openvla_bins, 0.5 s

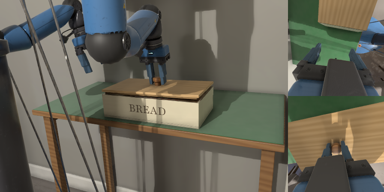R 49 -57 984, 15 89 42, 90 6 -44, 33. L -187 -121 1079, 34 89 30, -42 43 -80, 94. Base. Camera 1124, -6 -95 -30

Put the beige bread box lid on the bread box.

128 136 130 137 127 129 3 128 128 128 128 128 128 255 128 128 128
